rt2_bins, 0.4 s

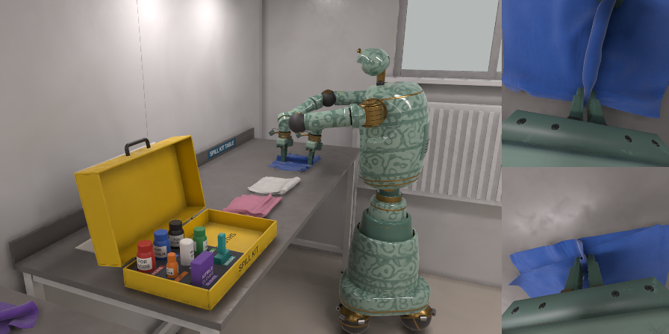R 554 29 14, 1 1 -100, -1 -100 -1, 10. L 406 29 16, 13 1 -99, 1 -100 -1, 8. Base. Camera -260 2138 667, 41 -86 -30, -90 -43 -1

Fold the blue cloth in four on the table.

0 128 128 136 128 129 128 243 128 129 136 128 128 128 239 128 128 128
